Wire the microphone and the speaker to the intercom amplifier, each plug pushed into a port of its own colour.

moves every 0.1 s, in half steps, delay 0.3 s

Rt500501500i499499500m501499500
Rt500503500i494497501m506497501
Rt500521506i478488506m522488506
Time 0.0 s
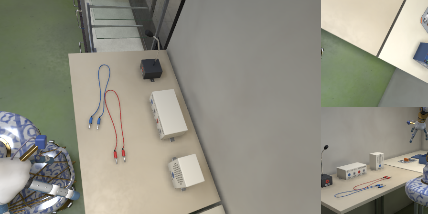C559 R459632255548586483526467409142t500418647i571541647m429541647e349578279

Rt500532507i478488505m522488505
Rt500532506i478487504m522487504
Rt500536500i480488501m520488501
Rt500538492i483490499m517490499
Rt500538487i487493498m513493498
Rt500536482i491495497m509495497
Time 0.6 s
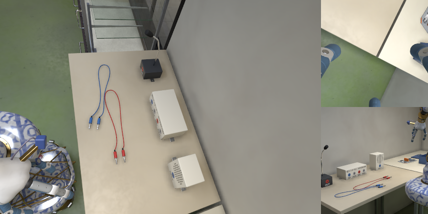C559 R459632255548586483526467409087t500452654i546527652m454527652e349578279

Rt500531477i493496497m507496497
Rt500527474i494496496m506496496
Rt500521476
Rt500516481i497498498m503498498
Rt500508485
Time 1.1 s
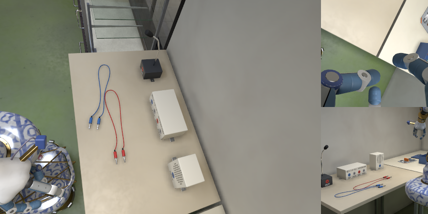C559 R459632255548586483526467409034t500509630i528517649m472517649e349578279

Rt500503490 B504503500
B513510500
Rt500500495 B525520500
B534527500
B537530501
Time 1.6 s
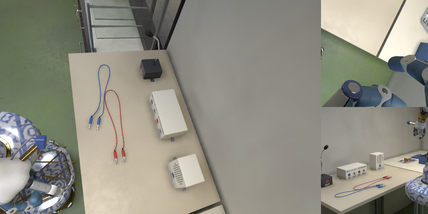C559 R459632256548586483526468409040t500528603i525514647m475514647e350578282

B534527501
B527521500
Rt500500501 B516512500
hold
Rt500500501
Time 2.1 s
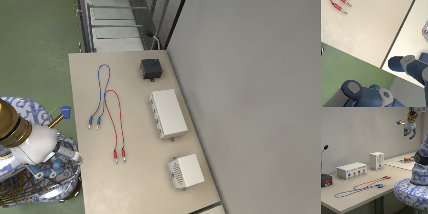C559 R468632277548586483526467409040t500528599i524514647m476514647e359578302

Rt500500501
Rt500500502
hold
hold
hold
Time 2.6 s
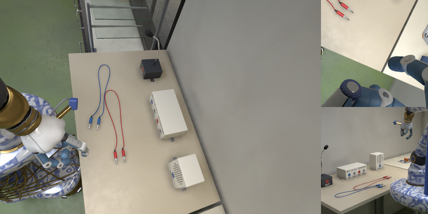C559 R469632279548586483526467409040t500528601i524514647m476514647e360578304

R503502501
R510508501498502504500
R522516501498506508500e536486498
R533526502495508512500e554480494
R541536504493510516500e571476496
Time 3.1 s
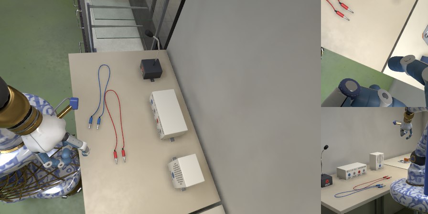C559 R470633279547586482526467409041t500528602i524514647m476514647e361578304

R549546509489512518500e588476500
R559554515487512517500e602480506
R566564520484514516500e617484511
R569576525481514515500
R572586533478510515500
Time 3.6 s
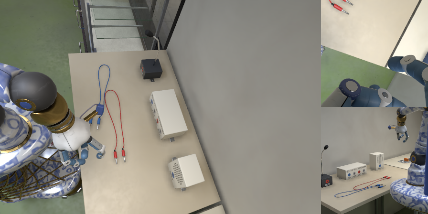C559 R481643281532590471522463410040t500528602i524514647m476514647e382572304

R568594539476508511500
R565602546476506507500
R560610549477504504500
R553612553479502503500
R542612554479500500500
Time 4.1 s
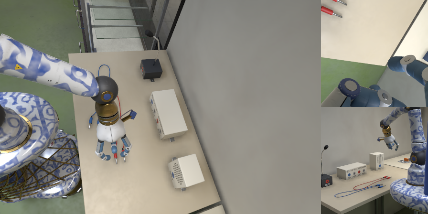C559 R499666289517585451518448417040t500528602i524514647m476514647e418574312

R533610553481498499500e590564557
R523604549485496497500e574564550
R513594543489494497500e558560545
R507578537491494496500e543554540
R502562529494496497500e533544530
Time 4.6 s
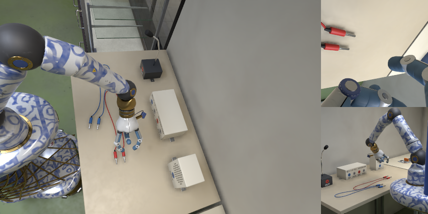C559 R510695302516575436519434427040t500528602i524514647m476514647e445591327

R502544520496496498500e521530520
R501524511
hold
hold
hold
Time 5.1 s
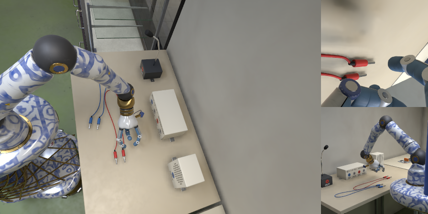C559 R512709309520571432520429432040t500528602i524514647m476514647e453601334

hold
R494506494
R490514487500502500500
R484524479
R478532473500502500500
R479536475500502500500
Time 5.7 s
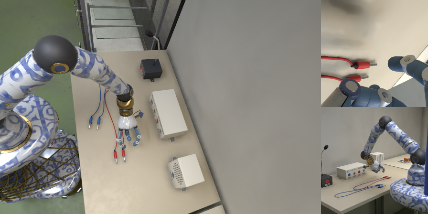C559 R511711308519571432520430432040t500528602i524514647m476514647e453601334

R486532483
R492528491
R496524498
R499516498
R500510500
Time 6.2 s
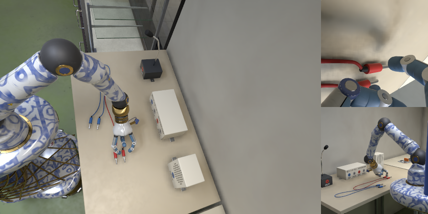C559 R506719303519571432519429432040t500528602i524514647m476514647e456605335

hold
hold
R500500500
hold
Ri491495500m509495500
Ri492495502m508495502
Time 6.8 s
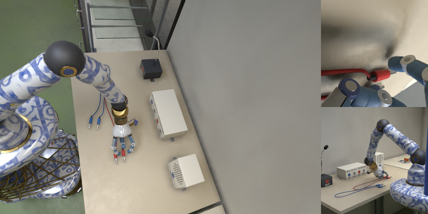C559 R506722302519571432519429432040t500528602i524514647m476514647e457607336

Ri492495501m508495501
Ri491495500m509495500
Ri491495500m510494499
Ri492495500m508495500
Ri492494500m508494500
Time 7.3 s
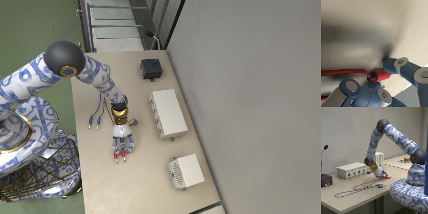C559 R506722302519571432519429432029t500528602i517510648m483510648e457607336

Ri490491498m509492498
Rm510492497
Ri491492496
hold
hold
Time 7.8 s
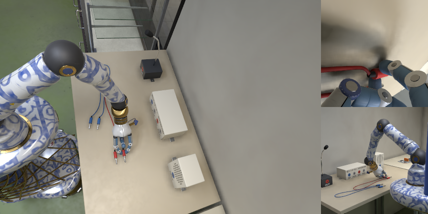C559 R506721303519570432519429432022t500528602i512507651m487507651e456606336

R502504499i491494495
R500498500
R501486506m510494495
R499472514500500500500
R499460526500498500500
R497452539500494500500e475470496
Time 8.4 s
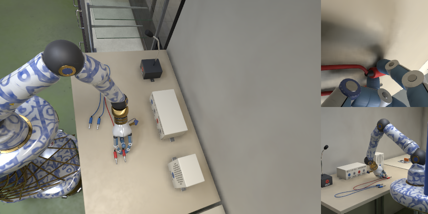C559 R506720303519571432519429432020t500528602i512503650m488503651e456605336

R498452557500486500500e471470502
R495456572500478500500e468472512
R494468586498470501500
R495478595500464500500
R494484602500458500500
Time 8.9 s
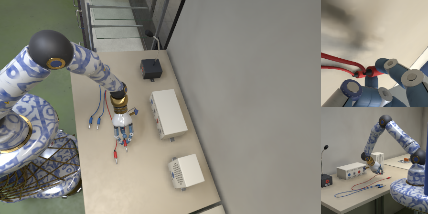C559 R506708316526571434525429434019t500528602i513502650m488502650e448598337

R492488606500454500500
R492490606500454500500
R493490605500454500500
R493490605500452500500
R493490605502452499500e482496513
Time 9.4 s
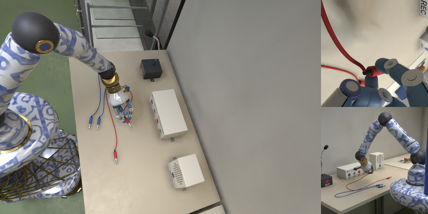C559 R505704343548571448548429449020t500528602i513502650m488502650e439594344

R493490605502454499500
R495490604500454500500
R496492606500452500500
R495492604502452499500
R495490604503452501500
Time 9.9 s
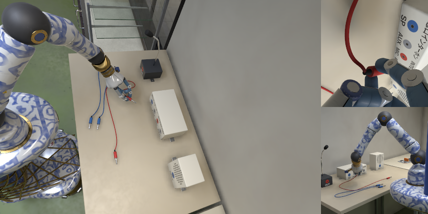C559 R503701372566570473565429474019t500528602i513502650m488502650e434593348

R495488604503454501500
R498490600502454499500
R497490596502456499500
R498492582500462500500
R498494565500470500500
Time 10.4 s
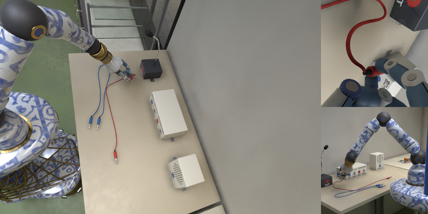C559 R502699401571571503570429503020t500528602i513502650m488502650e432595352

R501496546503478501500
R501496530503486501500
R501496513
R500498504502498499500
hold
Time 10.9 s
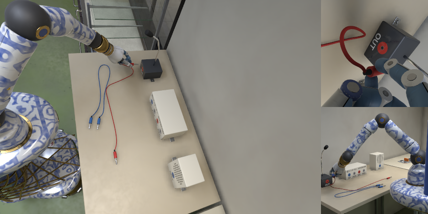C559 R501698417568571520568429520019t500528602i513502650m488502650e433596353

hold
R504510500
R509522499
R513540499499498498500
R517552497500498496500
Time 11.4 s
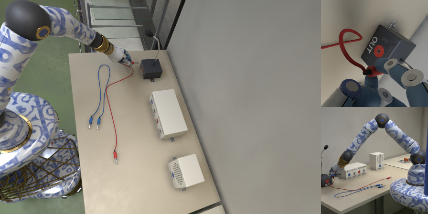C559 R502698418568570521567429520020t500528602i513502650m488502650e433597354

R518554499
R518544499
R513528499
R510514501502500499500
hold
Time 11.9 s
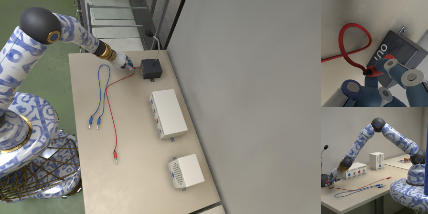C559 R507711418569569521566428521019t500528602i513502650m488502650e438605359

hold
hold
hold
R503500501
hold
R505500501501500497500
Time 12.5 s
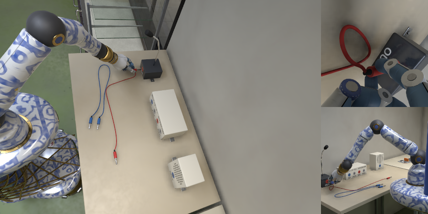C559 R507712418569569522566427521019t500528602i513502650m488502650e439607359

R510498501
R514498504
R514500504
R511502503
R508502502
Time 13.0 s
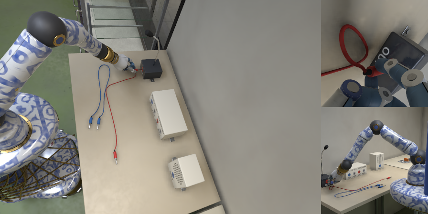C559 R510712419570568522565427521019t500528602i513502650m488502650e440607360

R505500501
R503500501
hold
hold
hold
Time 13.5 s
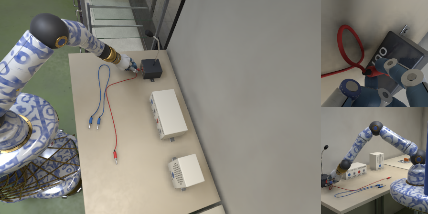C559 R511712419570568522565427521019t500528602i513502650m488502650e440609360

hold
Rt500500499i508505500m491505500
hold
Ri508505500
Ri508506499m492506499
R500500500t500500501i507507498m493507498
Ri504506498m495507498
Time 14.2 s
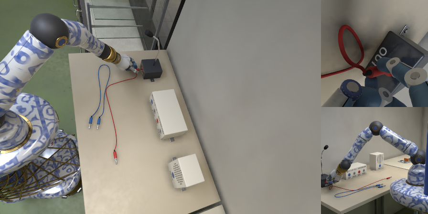C559 R511712419570568522565427521028t500528601i518505650m482505650e440609360

Rm498505498
Ri500502499
hold
Ri500501499
hold
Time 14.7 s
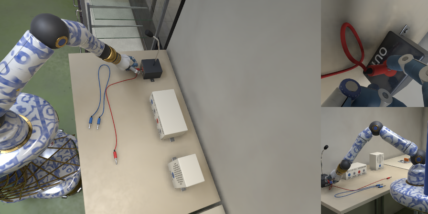C559 R512712419570568522565427521040t500528602i525513647m476513647e441609360

hold
R497494499
R491490501498500501500
R484482500499500503500
R481478499499502503500
R485480497499502503500
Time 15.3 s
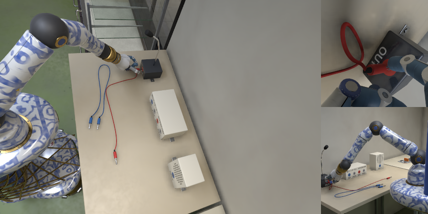C559 R511711419570568522565427521040t500528602i524514646m476514647e440608360

R490486499
R495494499
hold
R500498500
hold
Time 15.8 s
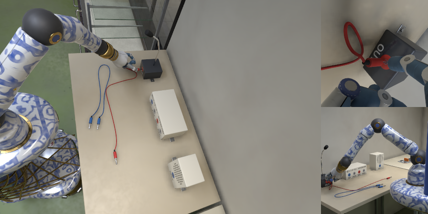C559 R507707419569569521566428521040t500528602i524514646m476514647e438604358

Rt500496511i497499500m503499500
Rt500483529
R500500500t500478531
Rt500477523m501499500
Rt500476515
Rt500475512
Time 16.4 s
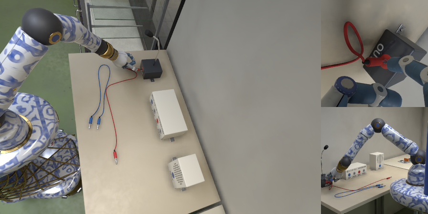C559 R507707419569569521566428521028t500515627i522513646m478513647e438604358

Rt500478508
Rt500490500
Rt500495499
Rt500500497
Rt500494503
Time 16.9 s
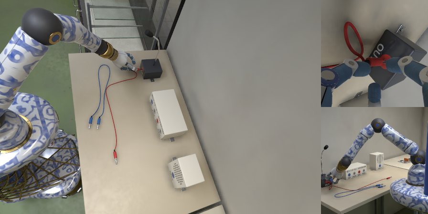C559 R507707419569569521566428521029t500482645i522513646m478512647e438604358

hold
Rt500496503
hold
R503502501
R504502502
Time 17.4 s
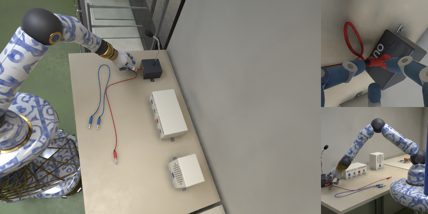C559 R507707419569569521566428521033t500477646i522513646m478512647e438604358

R507504505
R509504504
R511504503
R511502503
R510500501
R512500500
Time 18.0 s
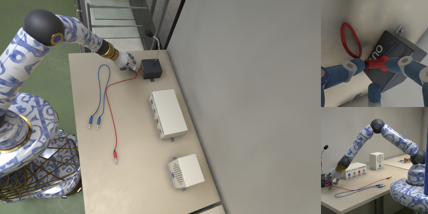C559 R509708420569570521566428521033t500477647i522513646m478512647e439606359

R513500499
R513500499t500503499
R513500499t500506499
Rt500510498
R506502499t500513497
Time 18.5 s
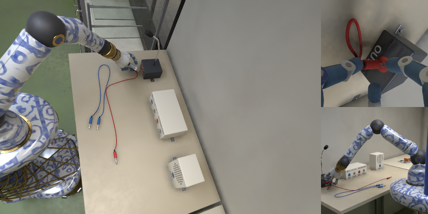C559 R510708420568570521567429521035t500474647i522513646m478512647e440606359

R503502498t500515496
R499502498t500513496
R496500498t500507497
Rt500499499
Rt500493501
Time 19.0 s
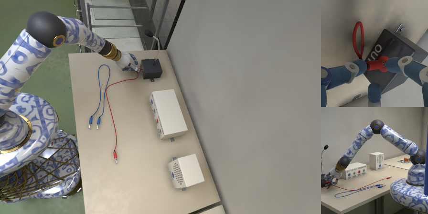C559 R511709420568570521567429521029t500482646i522513646m478512647e440606359

Rt500489503
Rt500493502
Rt500497501
hold
R500498500
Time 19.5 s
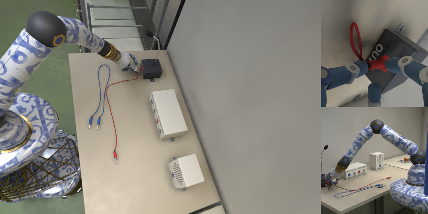C559 R510709420569569521566428521032t500478646i522513646m478512647e439606359

R503498501
R508498502
R514500504
R519500505
R524500505
R526500506t500506499
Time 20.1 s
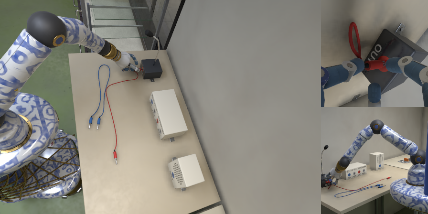C559 R511709420569570521566428521034t500475647i522513646m478512647e440607359

R529502506t500511498
R532502504t500517496
R533504506t500523494
R533504506t500524494
Rt500525493
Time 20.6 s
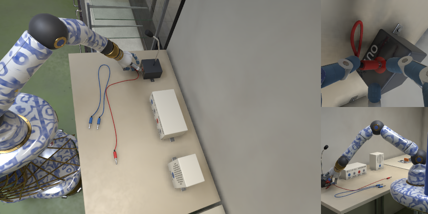C559 R513708421567571521568430521037t500470648i522513646m478512647e441608359

R535502505t500526491
Rt500528489
Rt500524489
Rt500522489
Rt500520490
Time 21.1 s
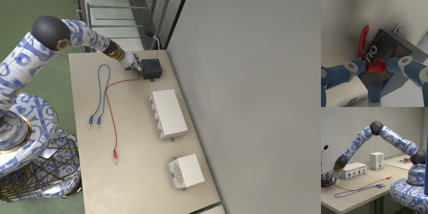C559 R514709422567572521568430521032t500479647i522513646m478512647e442609359

Rt500517491
Rt500515493
Rt500513494
R519498501t500512496
R512498500t500512497
R498498497t500511498
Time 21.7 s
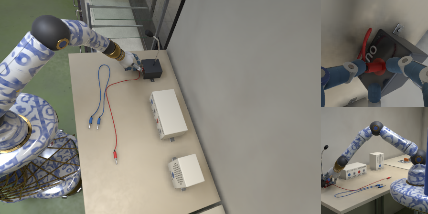C559 R515709422567571521568430521032t500478645i522513646m478512647e442609359

R483494494t500510499
R469482490t500507499
R455466486t500498500
R452448481500502500500t500492501
R459440473500506500500t500492501
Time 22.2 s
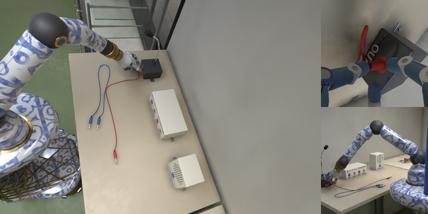C559 R511708420569570521567428521026t500487645i522513646m478512647e439606359

R470452455498514501500t500495501
R480472437498524501500
R488492422498532501500
R492506410500538500500t500499500
R495512404500540500500
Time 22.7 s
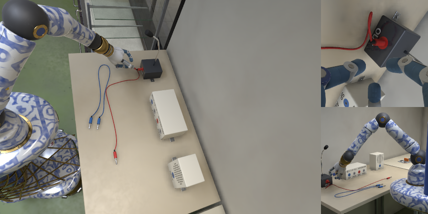C559 R501696410570570515568428514032t500478646i522513646m478512647e431594352

R497514403498540501500e504494486
R495514404498540501500e508496486
R495514404498540501500
R495514404498540501500
R495514404498540501500
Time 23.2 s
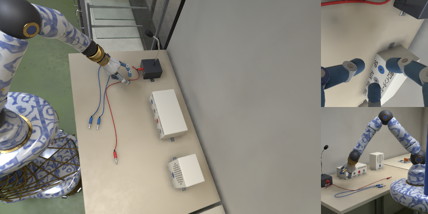C559 R500698385571570491569428490033t500477647i522513646m478512647e430591348

R498512404500540500500
R498512404501540502500
R496512405499540503500
R496512405498540501500
R496514405498538501500
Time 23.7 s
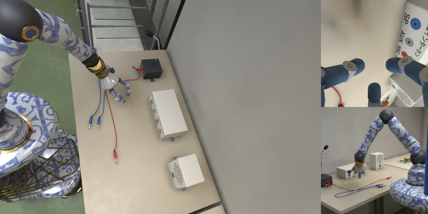C559 R499702359563570467562429466033t500477647i522513646m478512647e432590345

R498514404498538501500
R498512404500538500500
R498512404500540500500
R496512405500540500500
R499512406500538500500
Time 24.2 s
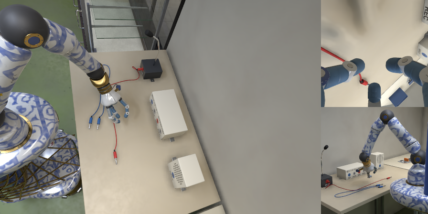C559 R498705333547571447546429447033t500477647i522513646m478512647e437591341

R498512409498536501500
R498510416499534503500e530510469
R500508436500526500500
R498506457500516500500
R500502479500508500500
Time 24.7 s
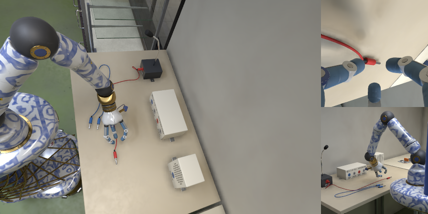C559 R497709308526571434526429434033t500477647i522513646m478512647e444594335

hold
hold
hold
Rt500518497i503501500m497502500
Rt500526488
